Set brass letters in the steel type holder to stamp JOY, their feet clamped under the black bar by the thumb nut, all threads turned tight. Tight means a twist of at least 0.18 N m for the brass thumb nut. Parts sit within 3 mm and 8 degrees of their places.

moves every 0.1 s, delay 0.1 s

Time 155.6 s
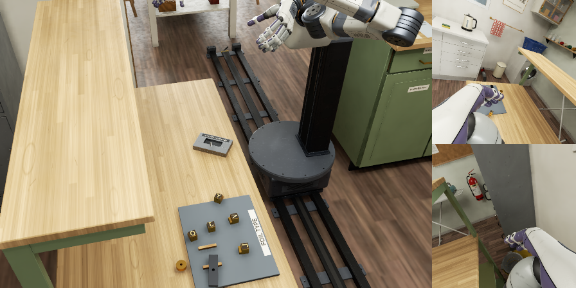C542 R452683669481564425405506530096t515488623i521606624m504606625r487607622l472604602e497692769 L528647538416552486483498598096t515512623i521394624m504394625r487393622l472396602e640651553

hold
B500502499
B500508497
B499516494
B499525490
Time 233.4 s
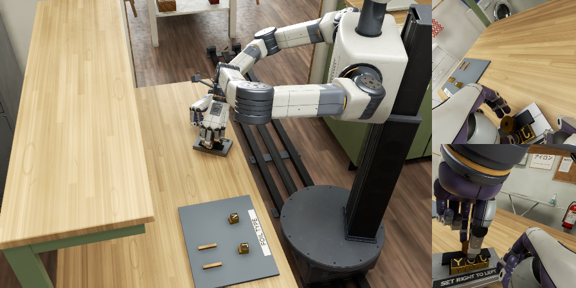C542 R487742539493581442419461455000t521544580i517551625m506543574r490540566l477538560e552715649 L495737524500600500535500594027t515475624i524433626m507433625r490460566l478461559e523662473

L499500500t500496500i500506500m500505500
Lt500501500i500506500m500505500
Li500506500m500505500
Lt500495499i499503499m500501499
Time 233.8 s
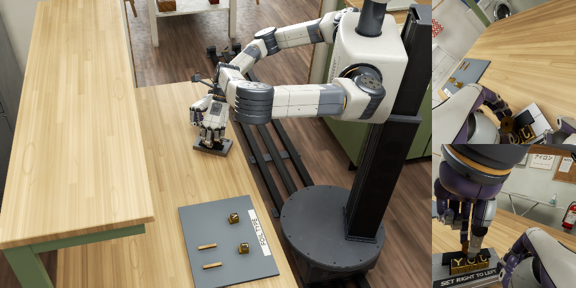C542 R487742539493581442419461455000t521544580i517551625m506543574r490540566l477538560e552715649 L495737524500600500535500594023t515476625i524438626m507437626r490460566l478461559e523662473

Lt501487497i499504498m499503498r500500498l500500498
Lt502481495i499507497m499506497r500500497l501500497
Lt502481495i499508497m499507497
L499500500500502500500i498509497m500508497r500500497l501499497
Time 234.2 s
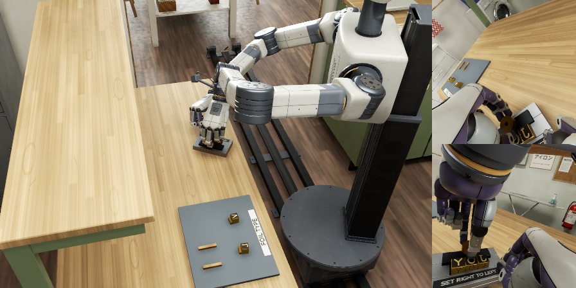C542 R487742539493581442419461455000t521544580i517551625m506543574r490540566l477538560e552715649 L495737524500600500535500594020t515473624i524438626m506437625r490460563l479461557e523662473

L499500500500519500500r500500497
L499500499500539500500t501483495l500500498
L499500499500550500500i499510497m500507497r500500497l500500498e517491466
L499501500500551500500
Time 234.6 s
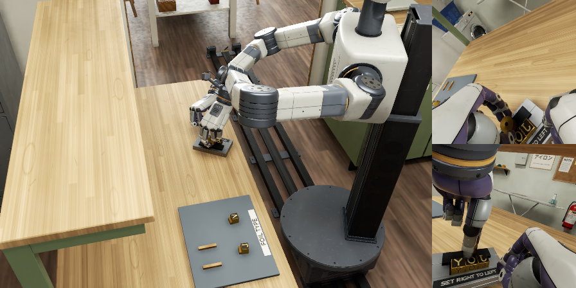C542 R487742539493581442419461455000t521544580i517551625m506543574r490540566l477538560e552715649 L495737524500600500568500574020t516473624i523438625m506438625r490460560l479460555e525661468

L499500500500553500500r500499497l500499498e525497459
L499500500500552500500
L499501500500553500500e531503458
L499501500501551500500i498509497r500499499l500499499
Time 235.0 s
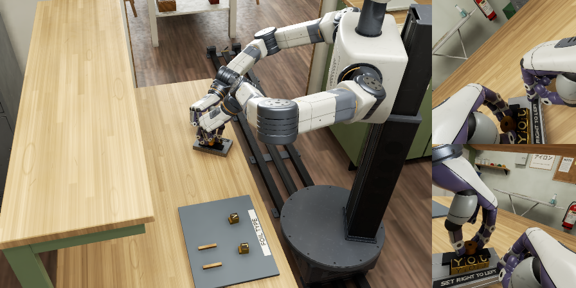C542 R487742539493581442419461455000t521544580i517551625m506543574r490540566l477538560e552715649 L495737524500600499600499494020t515473624i524438625m506438625r490459557l479459552e538660447

L500500500501547500500e526500473
L500501499501541500500e518492485
L500501500501537500500r499499499l500500499
L499500500500533500500
